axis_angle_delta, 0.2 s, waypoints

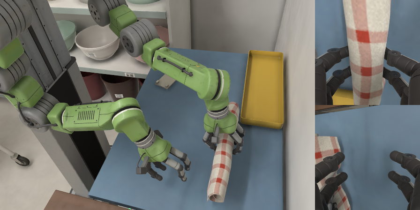R 449 -196 89, 42 0 -91, -91 0 -42, 69, tips 18 -42 147, 18 42 147, -18 43 147, -18 -42 147. L 583 -65 99, 19 0 -98, -98 0 -19, 39, tips 18 25 146, 18 -30 147, -18 -29 147, -18 26 146. Base. Camera 625 -586 818, -31 63 -71, 94 33 -11

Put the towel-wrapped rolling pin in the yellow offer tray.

right position: 0.0 0.0 0.0; gripper: 6.9; thumb: 0.0 0.0 0.0; index: 0.0 0.0 0.0; middle: 0.0 0.0 0.0; ring: 0.0 0.0 0.0
left position: 0.0 0.0 0.1; gripper: 2.4; thumb: 0.0 -1.8 -0.7; index: 0.0 2.8 -1.0; middle: 0.0 3.0 -1.1; ring: 0.0 -2.7 -1.0
base: 0.0 0.0 0.0
